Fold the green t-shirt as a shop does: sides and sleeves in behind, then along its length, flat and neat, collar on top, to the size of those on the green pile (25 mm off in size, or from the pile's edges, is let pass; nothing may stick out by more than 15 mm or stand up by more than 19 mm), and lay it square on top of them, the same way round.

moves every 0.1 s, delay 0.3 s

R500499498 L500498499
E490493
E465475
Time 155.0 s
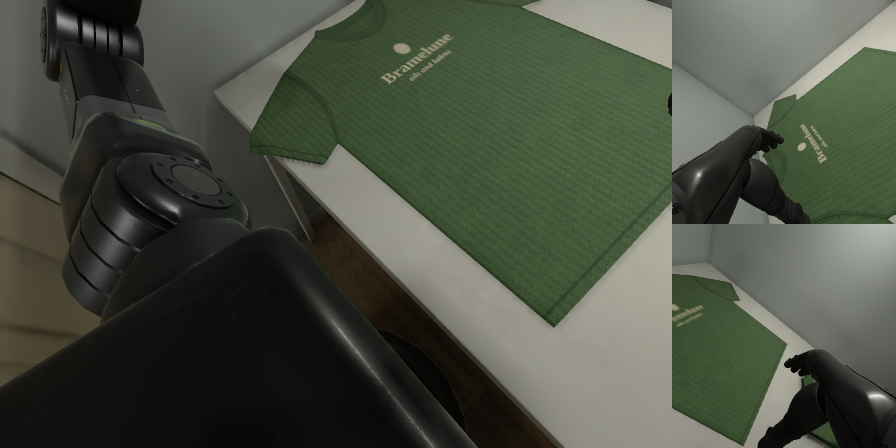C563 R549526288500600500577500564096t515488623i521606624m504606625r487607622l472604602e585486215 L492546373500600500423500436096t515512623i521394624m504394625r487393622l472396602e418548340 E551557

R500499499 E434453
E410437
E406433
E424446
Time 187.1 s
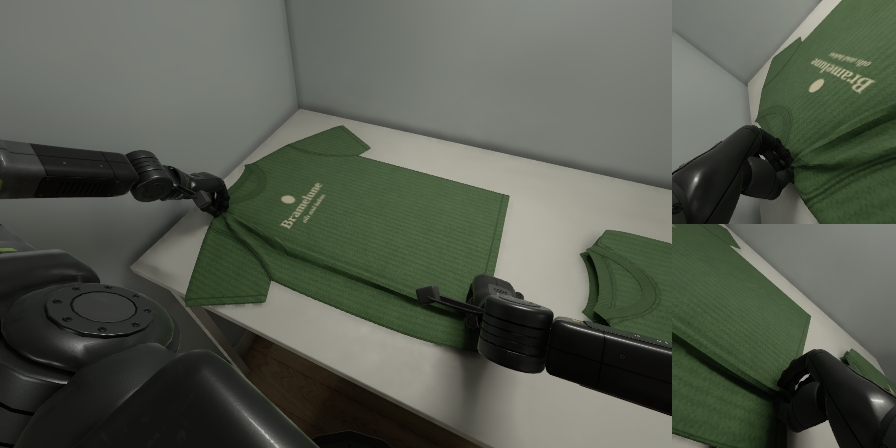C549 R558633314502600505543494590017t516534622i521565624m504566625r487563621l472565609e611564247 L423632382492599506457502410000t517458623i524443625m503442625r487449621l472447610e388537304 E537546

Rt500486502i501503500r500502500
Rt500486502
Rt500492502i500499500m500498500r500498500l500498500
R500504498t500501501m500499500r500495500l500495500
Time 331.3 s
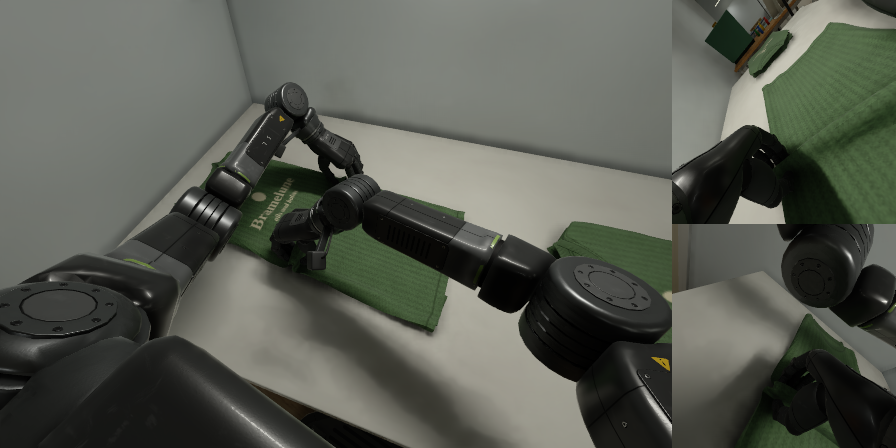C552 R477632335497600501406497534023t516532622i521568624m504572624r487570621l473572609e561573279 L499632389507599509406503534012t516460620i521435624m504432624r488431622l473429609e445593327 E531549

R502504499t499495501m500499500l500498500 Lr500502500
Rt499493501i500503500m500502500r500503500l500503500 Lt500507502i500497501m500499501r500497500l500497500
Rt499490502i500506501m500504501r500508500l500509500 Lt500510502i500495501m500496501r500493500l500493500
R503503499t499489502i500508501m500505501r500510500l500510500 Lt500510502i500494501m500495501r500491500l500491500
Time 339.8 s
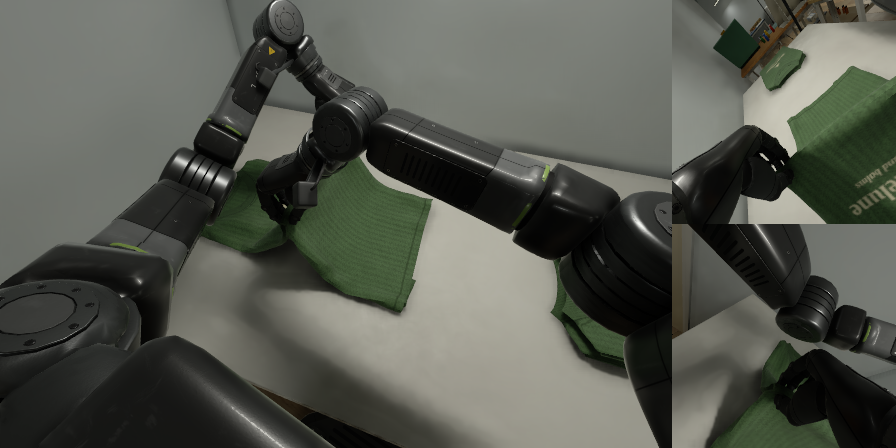C552 R477596334500600500406500533004t516541623i521560625m504559625r487556622l472556609e564550282 L499595389503600509406500534003t516458622i521439625m504440625r488445621l473444609e444577335 E531549

R500485498e497485500 L501484499e497488503
R501489498e498487500 L500488499e497490503
hold
hold
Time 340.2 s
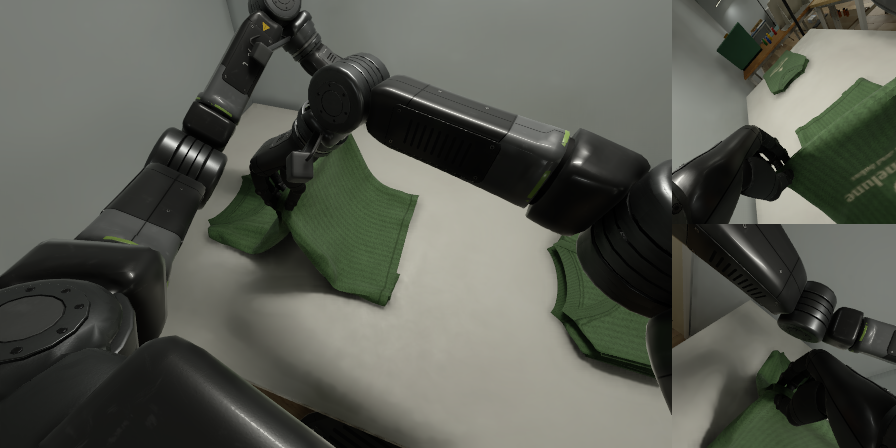C552 R477588334500600500406500533004t516541623i521560625m504559625r487556622l472556609e564543282 L499587389503600509406500534003t516458622i521439625m504440625r488445621l473444609e442571337 E531549

hold
R501499499
hold
hold
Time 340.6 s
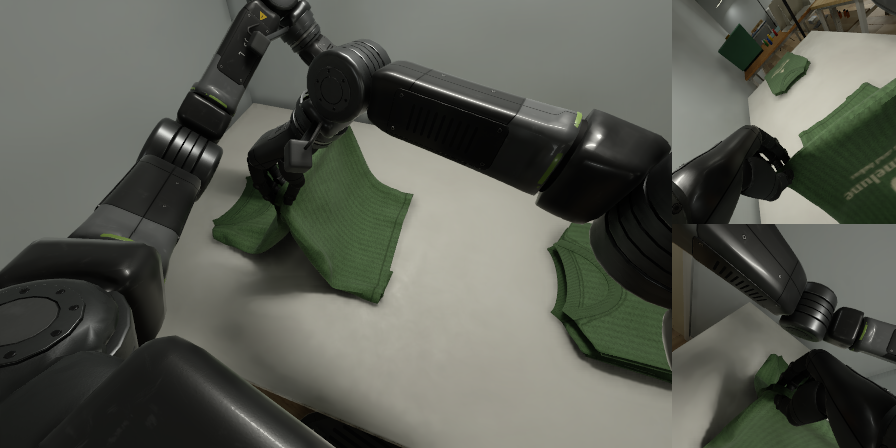C552 R477586334500600500406500533004t516541623i521560625m504559625r487556622l472556609e564541282 L499585389503600509406500534003t516458622i521439625m504440625r488445621l473444609e442570337 E531549

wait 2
R500496498 L501495499
R500492498 L501492499
R500487498 L501487498
R500484498 L500484498
R500481498e496484499 L500480498e499487503
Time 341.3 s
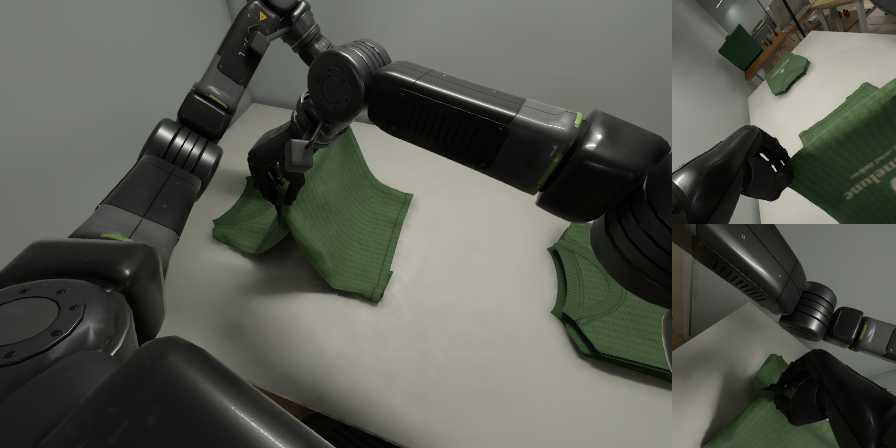C552 R477585334500600499406500533004t516541623i521560625m504559625r487556622l472556609e564541282 L499584389503600509406500534003t516458622i521439625m504440625r488445621l473444609e442569337 E531549

R501478498e496478498 L501478498e497484502
R501477498 L500476498501500500500e499484503
R501476498 L500476498e499483503
R501477498e495484497 L500478498e499482503
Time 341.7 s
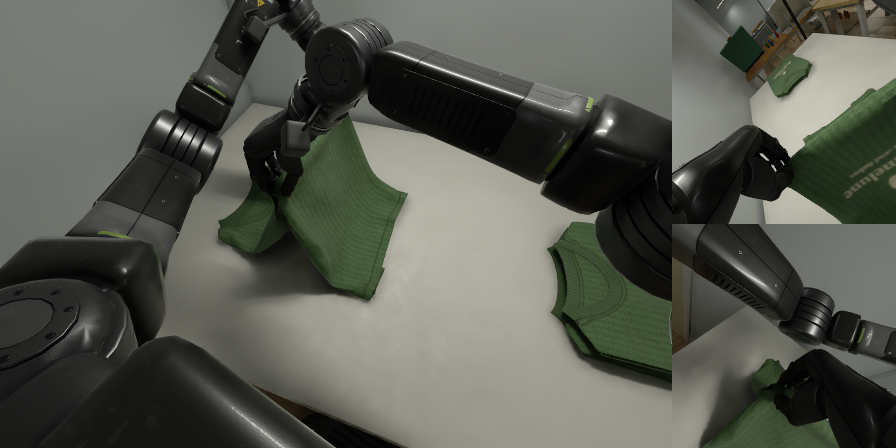C552 R477579334500600500406500533004t516541623i521560625m504559625r487556622l472556609e563535281 L499578389503600509406500534003t516458622i521439625m504440625r488445621l473444609e442565338 E531549

R501477498e495479496 L501477499e500482502
R501478498 L501477499
R501478498501501500500 L501477498
R501477498e494485496 L501477498e501482501
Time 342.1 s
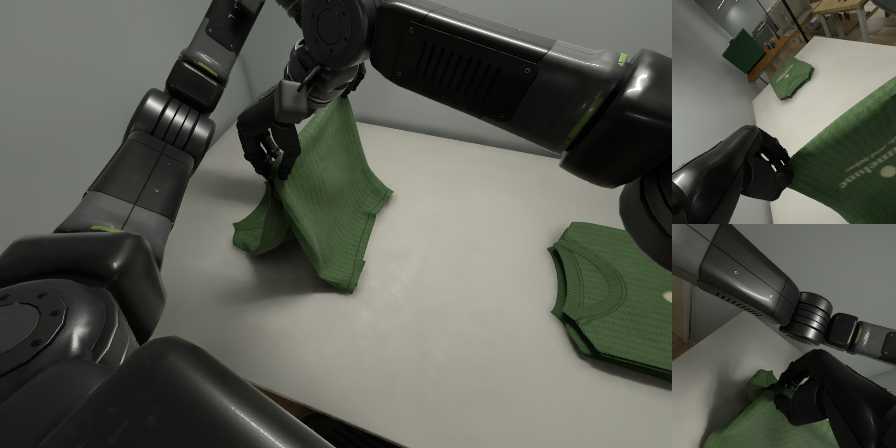C552 R478570334500600499406500533004t516541623i521560625m504559625r487556622l472556609e562528280 L499569389503599510406500534003t516458622i521439625m504440625r488445621l473444609e442558339 E531549

R501477498e492481496 L501477498
R501478498e492483496 L500478498
R501479498 L501478498501500500500e502483500
R502478498 L501478498e501482500
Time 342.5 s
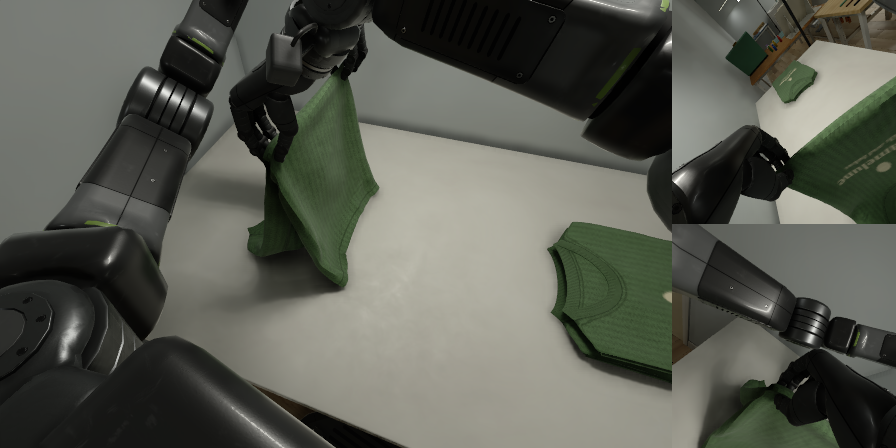C552 R478561333500600500406500534004t516541623i521560625m504559625r487556622l472556609e561521278 L499560389503599510406499534003t516458622i521439625m504440625r488445621l473444609e443551340 E531549

R503477498e494488496 L502477498e503482500
R504477497e495485494 L504477497
R506476496e496485494 L505476497501500499500
R508476496e497488495 L506476496
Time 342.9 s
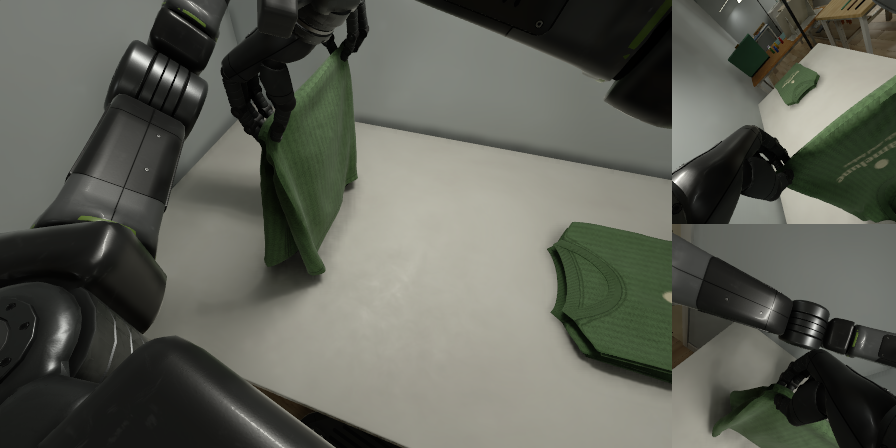C552 R478554333500600500406500534004t516541623i521560625m504559625r487556622l472556609e560518277 L499553389503599511406499534003t516458622i521439625m504440625r488445621l473444609e444546340 E531549

R508477496 L508477496e507481498
R508478496 L509477496501500500500e506479497
R509479495 L510479496e509483497
R510482495e502490494 L510481495501500500500
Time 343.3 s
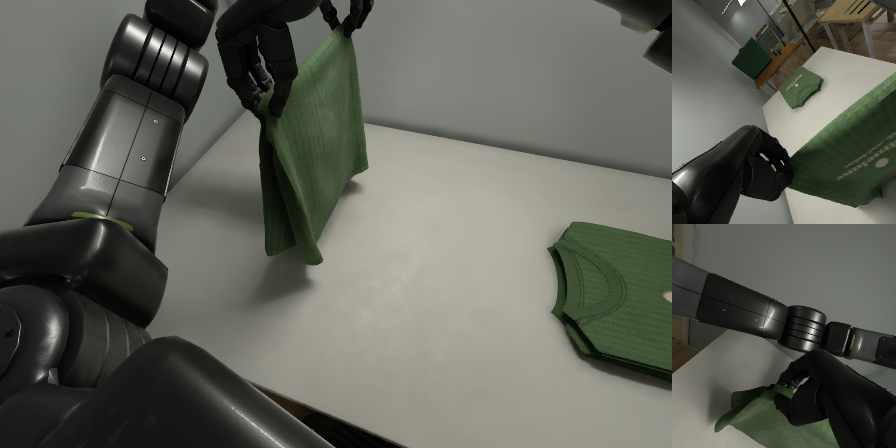C552 R480544333500600500406500534004t516541623i521560625m504559625r487556622l472556609e559511274 L501543388504599511406500534003t516458622i521439625m504440625r488445621l473444609e448537340 E531549

R512485495e503488493 L511484495
R513487494e505489493 L512487495
R514489493 L514489494501500500500
R516490493 L516490493
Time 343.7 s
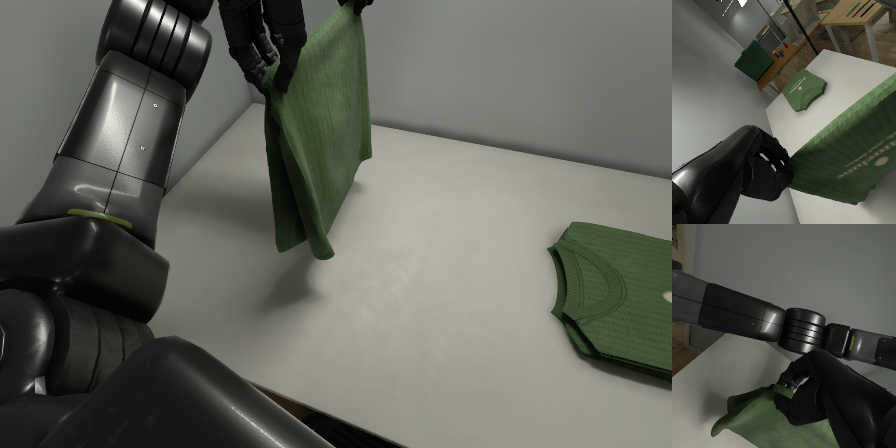C552 R483537332500600500406500534004t516541623i521560625m504559625r487556622l472556609e560508272 L505536387504599512406500534003t516458622i521439625m504440625r488445621l473444609e451532340 E531549

R518491492 L519490492
R521491491 L521491491501500499500
R523491490 L523492491
R524492490 L523493490
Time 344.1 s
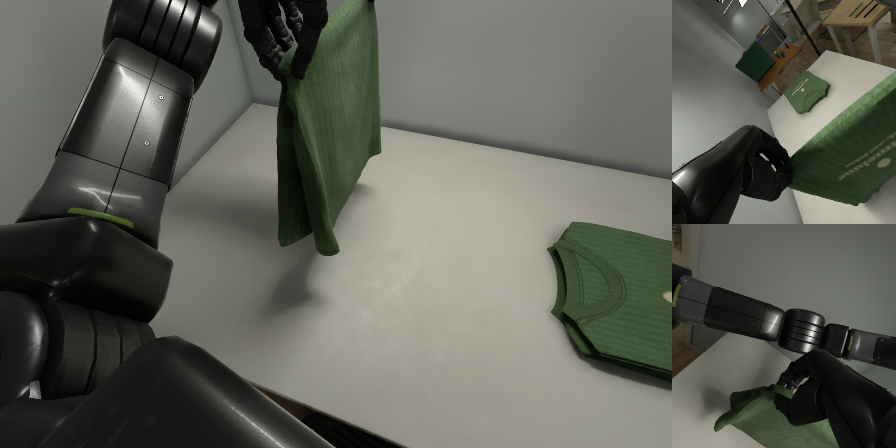C552 R490533330500600500406500534004t516541623i521560625m504559625r487556622l472556609e566504269 L511532385504599513406499534003t516458622i521439625m504440625r488445621l473444609e456528339 E531549

R524494490e518497492 L524494490
R523496491e518498491 L523495491501500500500
R523497491 L523496491
R522498491 L522497491
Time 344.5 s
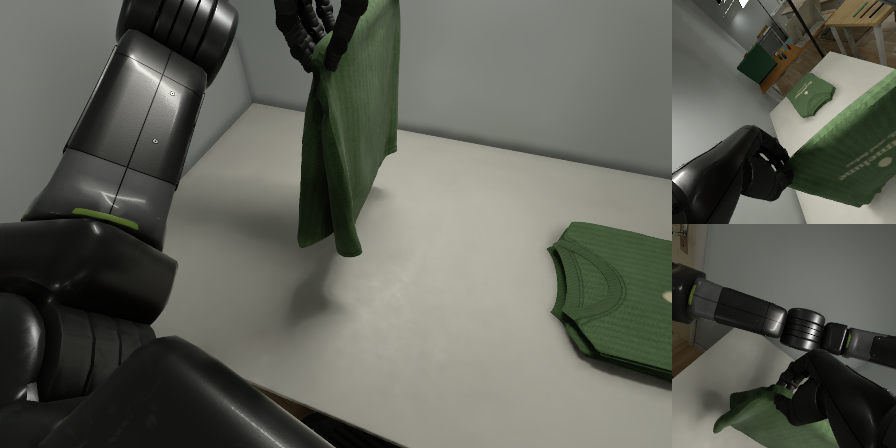C552 R499530327500600500406500534004t516541623i521560625m504559625r487556622l472556609e574503266 L520529382505599513406500534003t516458622i521439625m504440625r488445621l473444609e461526338 E531549

R522498491 L521499491
R522498491 L522499491
R522499491 L522499491
R522499491 L522498491
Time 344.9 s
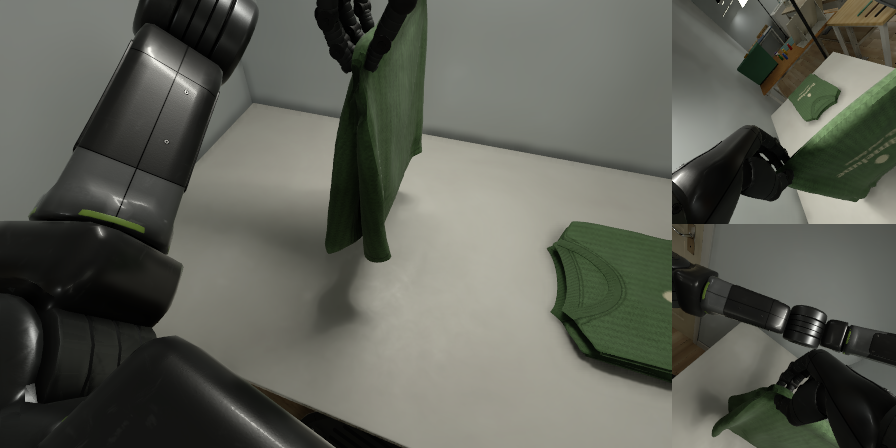C552 R508529324500600500406500534004t516541623i521560625m504559625r487556622l472556609e582504263 L529528380505599514406500534003t516458622i521439625m504440625r488445621l473444609e467525337 E531549

R522499491 L521499491
R522498491 L522499491
R522498491 L522499491
R522498491 L522498491
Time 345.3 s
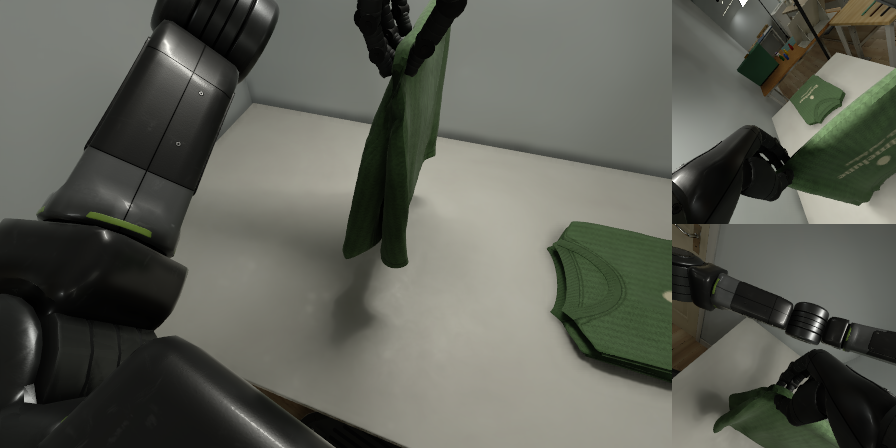C552 R516529321500600500406500534004t516541623i521560625m504559625r487556622l472556609e588505260 L536528377504599514406499534003t516458622i521439625m504440625r488445621l473444609e471524336 E531549

R522499490 L522498491
R522499491 L522498491
R522499491e514502489 L522499491
R522499491 L522499491
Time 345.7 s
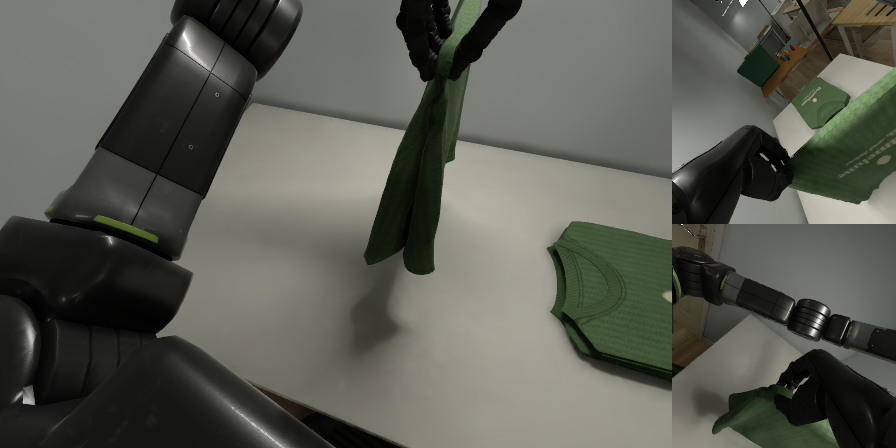C552 R526529318500600500406500534004t516541623i521560625m504559625r487556622l472556609e596507256 L546528374504599514406500534003t516458622i521439625m504440625r488445621l473444609e479522333 E531549

R522498490 L522499491
R522499490 L522499491
R522498491 L521499491
R519499492 L519499491
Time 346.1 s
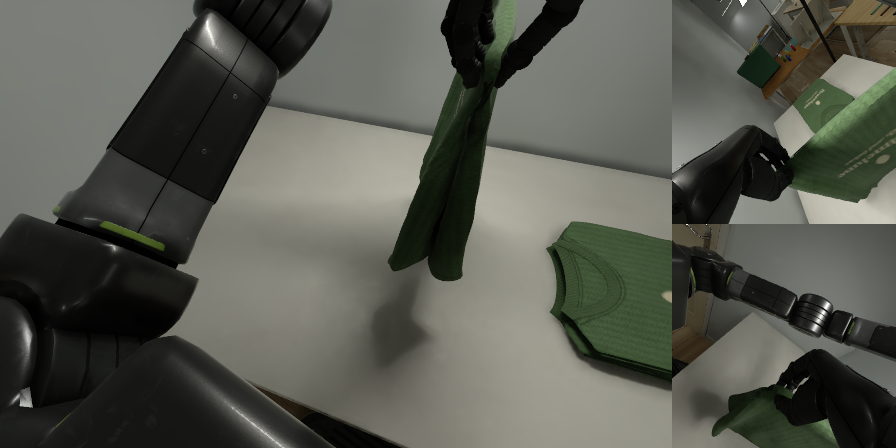C552 R535529315500600500406500534004t516541623i521560625m504559625r487556622l472556609e602509251 L555528371504599514406499534003t516458622i521439625m504440625r488445621l473444609e486519329 E531549

R516499493 L516499493
R512499495 L511499494e522486477
R508498496 L506499495e519486476
R503499497 L502499496e512491484
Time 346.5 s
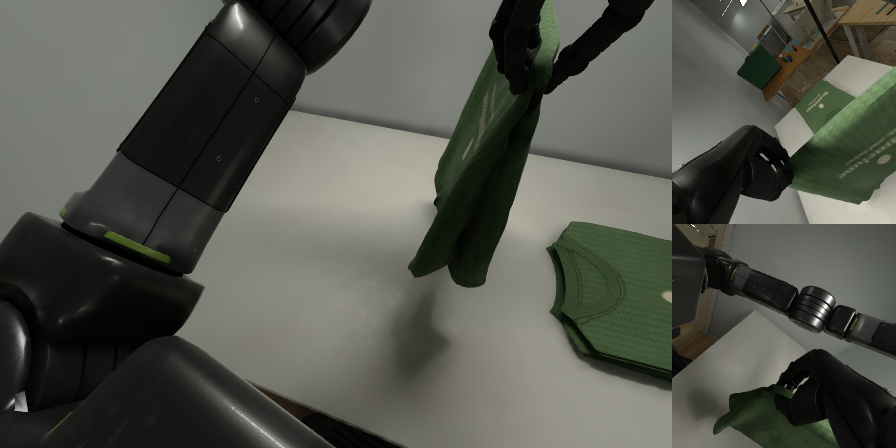C552 R543529312500600501406500534004t516541623i521560625m504559625r487556622l472556609e606511247 L564528368504599514406499534003t516458622i521439625m504440625r488445621l473444609e495515322 E531549

Le505496492
hold
hold
R499498500
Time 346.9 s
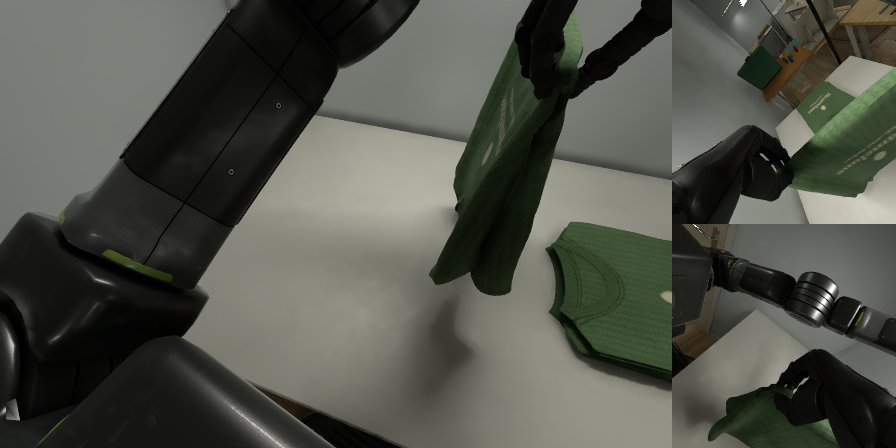C552 R546530311500600500406500534004t516541623i521560625m504559625r487556622l472556609e608512246 L567529367504599514406499534003t516458622i521439625m504440625r488445621l473444609e501511316 E531549

R499498499
hold
hold
hold
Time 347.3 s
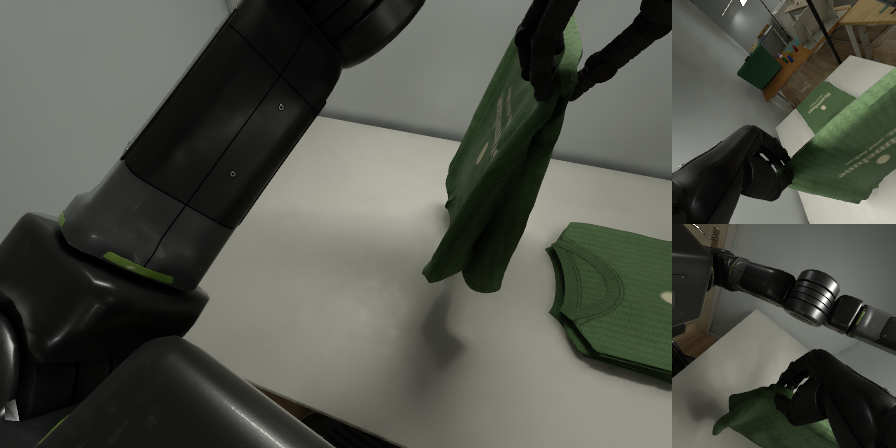C552 R546530311500600500406500534004t516541623i521560625m504559625r487556622l472556609e608512246 L567529367505599514406499534003t516458622i521439625m504440625r488445621l473444609e500511316 E531549

hold
R498499499 L498500499
hold
hold
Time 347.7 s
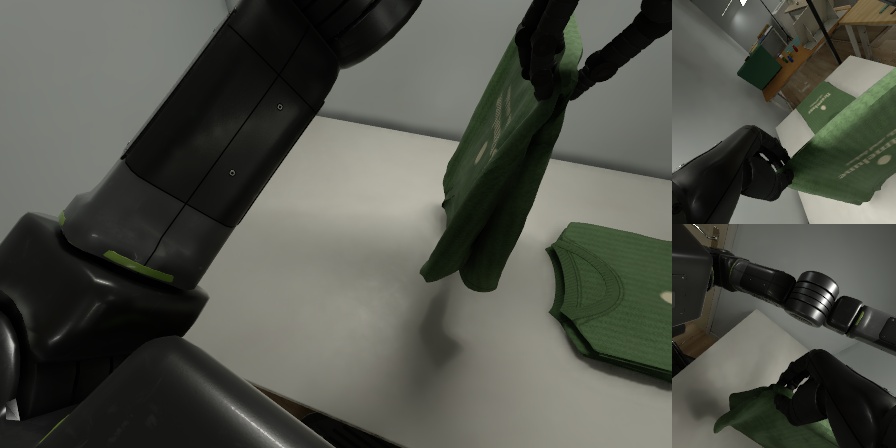C552 R546530311500600500406500534004t516541623i521560625m504559625r487556622l472556609e608512246 L567529367504599514406499534003t516458622i521439625m504440625r488445621l473444609e500511317 E531549

hold
hold
hold
hold
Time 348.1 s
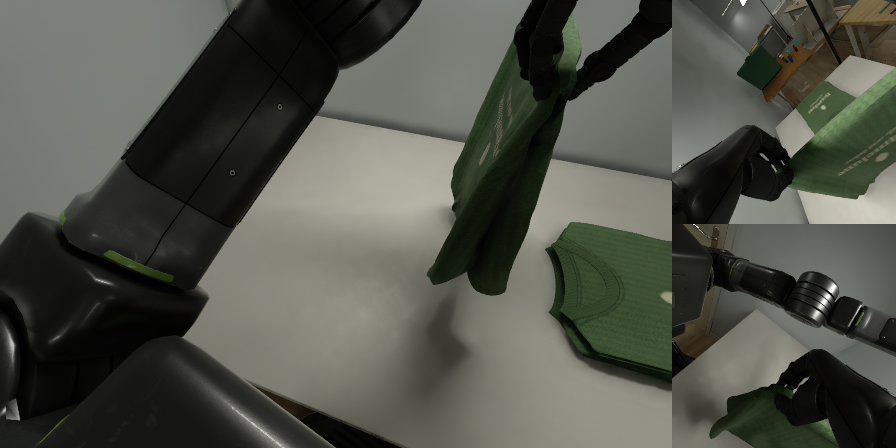C552 R546530311500600500406500534004t516541623i521560625m504559625r487556622l472556609e608512246 L567529367504599514406499534003t516458622i521439625m504440625r488445621l473444609e500511317 E531549

hold
hold
hold
hold
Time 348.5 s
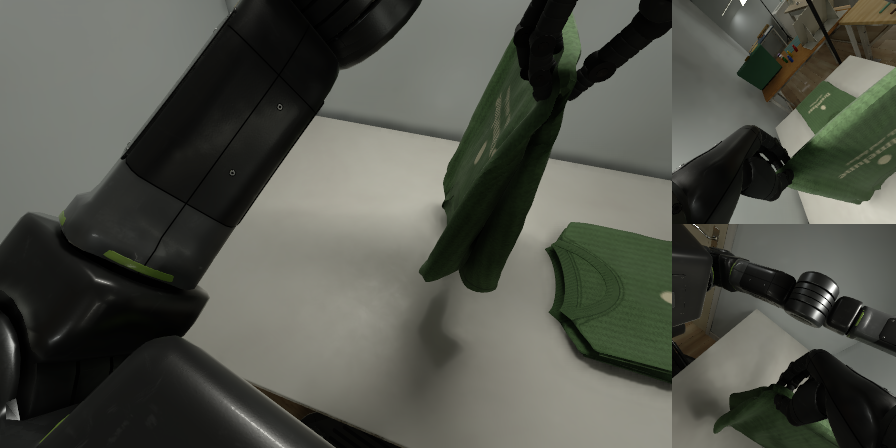C552 R546530311500600500406500534004t516541623i521560625m504559625r487556622l472556609e608512247 L567529367504599514406499534003t516458622i521439625m504440625r488445621l473444609e500511317 E531549

hold
hold
hold
hold
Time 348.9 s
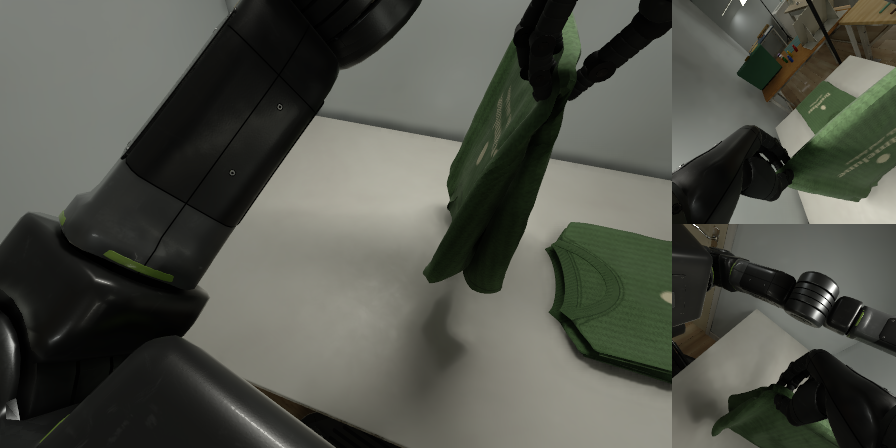C552 R546530311500600500406500534004t516541623i521560625m504559625r487556622l472556609e608512247 L567529367504599514406499534003t516458622i521439625m504440625r488445621l473444609e500511317 E531549

hold
hold
hold
L498499499
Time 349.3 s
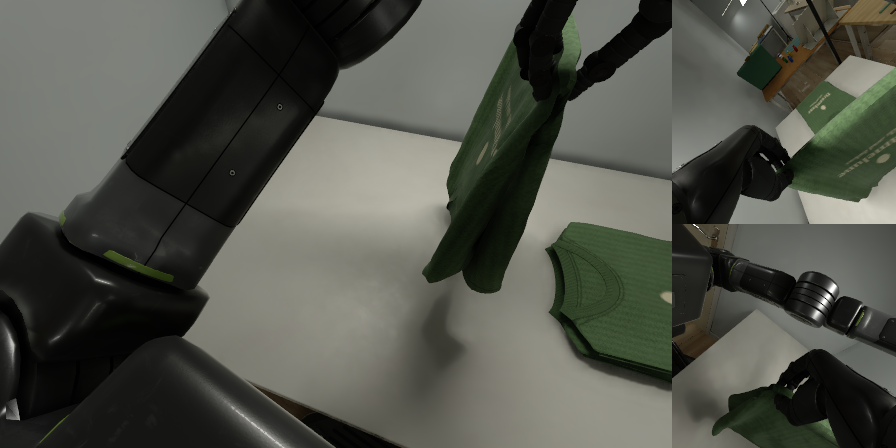C552 R546530311500600500406500534004t516541623i521560625m504559625r487556622l472556609e608512247 L567529367504599514406499534003t516458622i521439625m504440625r488445621l473444609e500511317 E531549

R498499499 Le492508510
R497499500 L496499500500499500500e487511514 B501500498
R495499500500499500500e496498501 L493499501e485514517 B501499496
R494499500 L491499501500499500500 B502499495
R492498499500498500500 L489498500500498500500 B503499494
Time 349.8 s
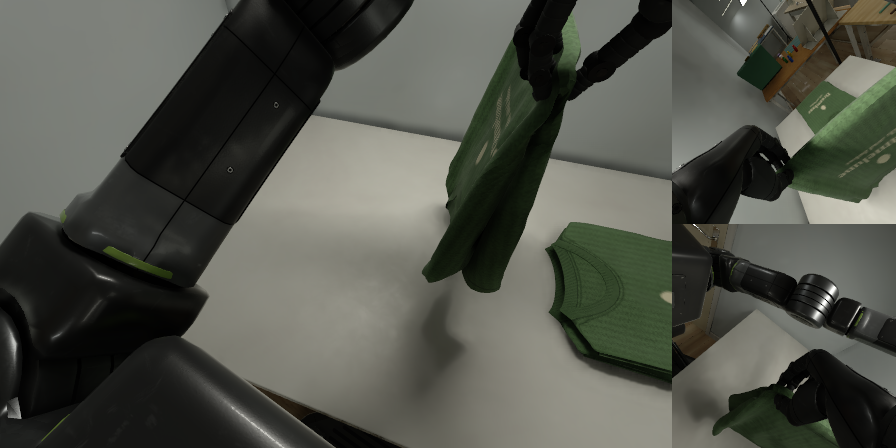C552 R545530312500600500406500534004t516541623i521560625m504559625r487556622l472556609e607511247 L566529368504599514406499534003t516458622i521439625m504440625r488445621l473444609e497513320 E531549

R491499499500498500500 L487498500500498500500 B503499492
R489499500500498500500 L485500501500498500500 B503498490
R488499499500498500500 L483500501500498500500 B504498489
R487498499500497500500 L482499500500498500500 B505497488
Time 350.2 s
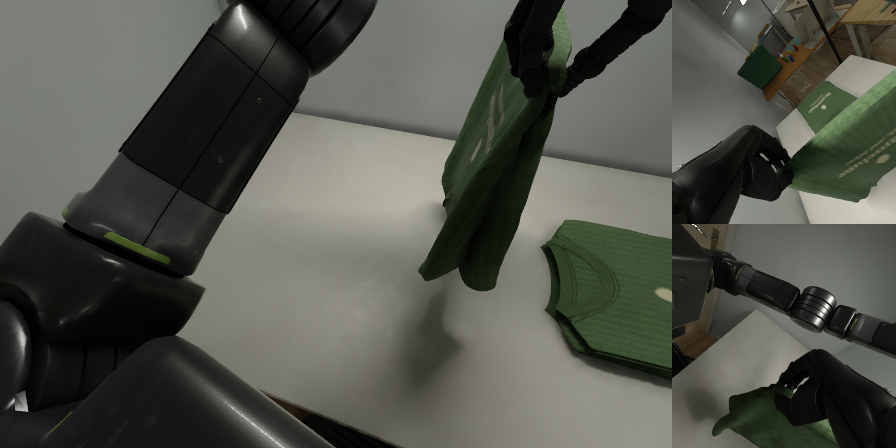C552 R543529312500600500405500532004t516541623i521560625m504559625r487556622l472556609e606510248 L562528368504599514405499531003t516458622i521439625m504440625r488445621l473444609e490518327 E531549

R486499500500497500500 L480499501500497500500 B505497487
R485499500500497500500 L479499501500497500500 B506497486
R484499499501497500500 L477498501500497500500 B506497485
R482499499500496500500 L475499501500496500500 B506497483
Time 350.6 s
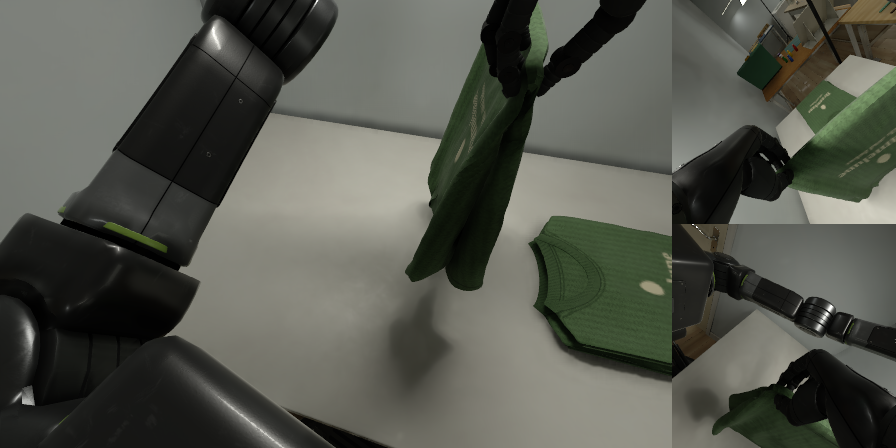C552 R539529312500600500404500529004t516541623i521560625m504559625r487556622l472556609e604510250 L556529369504599515404499529003t516458622i521439625m504440625r488445621l473444609e484522331 E531549

R482499498500496500500 L474499501500496500500 B507497483
R481499498500496500500e489495507 L473499500500496500500 B507497482
R481499499500497500500e489496507 L473499501500496500500 B507496482
R480499498500496500500e489497507 L473498500500496500500 B507496481
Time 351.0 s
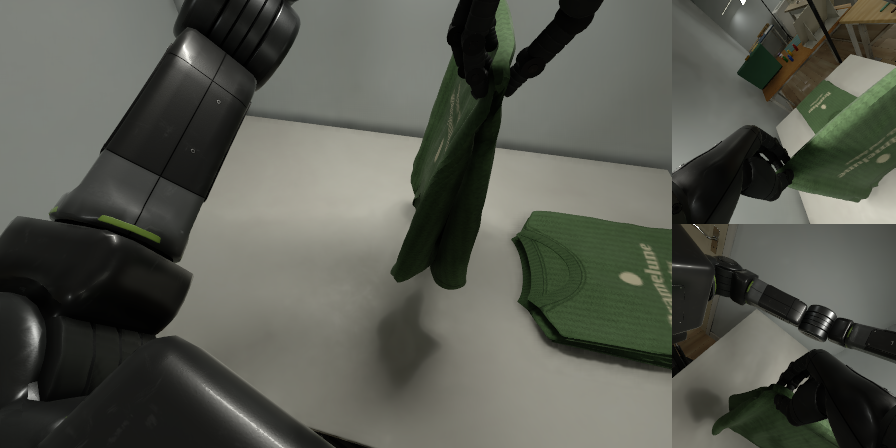C552 R531529312500600500403500524004t516541623i521560625m504559625r487556622l472556609e600510254 L546529370503599515403499523003t516458622i521439625m504440625r488445621l473444609e472527337 E531549

R481498496501496500500 L473498499500496500500 B507496481
R481498497501496500500 L473499498499496500500 B507496481
R481499497500496500500 L472499498500496500500 B508496481
R481499496500496500500 L473498498500496500500 B508497481
